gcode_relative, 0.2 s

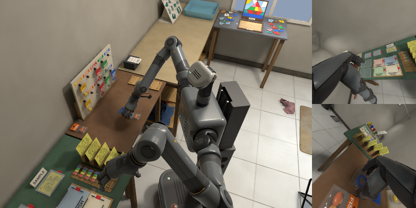R 419 -337 865, 24 -7 -97, 56 82 8, 54, tips 17 9 124, 26 79 124, 6 80 125, -15 79 121. L 469 388 1354, 0 0 -100, -100 0 0, 96, tips 17 13 122, 29 -106 123, 6 -107 125, -18 -107 121. Base. Camera 414 777 2098, -11 -69 -71, -99 15 1

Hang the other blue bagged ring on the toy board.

T1 G91 G1 X0.7 Y-11.1 Z4.9 A-0.8 B-3.1 C-1.2 S38.7
